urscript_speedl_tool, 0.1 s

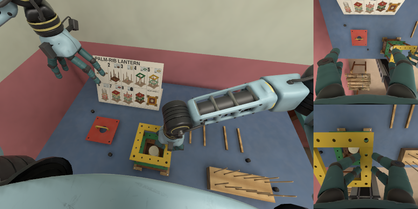R 48 500 145, -1 100 1, 99 1 -17, 21, tips 18 -18 130, 19 20 131, -19 20 130, -19 -18 130. L -248 285 306, 0 100 0, 98 0 -17, 112, tips 19 66 131, 19 -66 131, -19 -66 131, -19 66 131. Base. Camera 719, 0 84 55, 100 0 0

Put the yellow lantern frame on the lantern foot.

speedl(in_tool([-0.003, 0.001, 0.015, 0.00, 0.00, 0.00]), a=5) # right
rq_move(240) # right
set_thumb([0.000, 0.000, 0.000]) # right
set_index([0.000, 0.000, 0.000]) # right
set_middle([0.000, 0.000, 0.000]) # right
set_ring([0.000, 0.000, 0.000]) # right
speedl(in_tool([0.000, 0.000, 0.000, 0.00, 0.00, 0.00]), a=5) # left
rq_move(0) # left
set_thumb([0.000, 0.000, 0.000]) # left
set_index([0.000, 0.000, 0.000]) # left
set_middle([0.000, 0.000, 0.000]) # left
set_ring([0.000, 0.000, 0.000]) # left
set_base([0.000, 0.000, 0.00])
